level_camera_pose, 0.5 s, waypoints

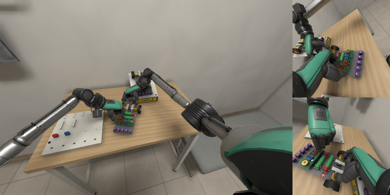R -84 444 470, -4 94 -33, -99 0 12, 37, tips 16 11 125, 15 82 125, 6 43 75, -10 40 66, -21 39 59. L -136 443 361, 1 100 0, -82 0 -57, 7, tips 16 -31 124, 16 -64 125, 7 -44 68, -10 -40 60, -21 -40 54. Base. Head -24 34. Camera 1346, 2 63 78, 100 -4 0
R479611368496594467401500512037t500500500i500500500m500500500r500500500l500500500 L466611340501600500418500443007t500500500i500500500m500500500r500500500l500500500 B500500500 E500500

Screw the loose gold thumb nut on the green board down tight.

R479613368495594466401499512036t495500500r500501500 L466611340500600500456500410010t500503500i500499500m500500502r500499503l500500502 E501500
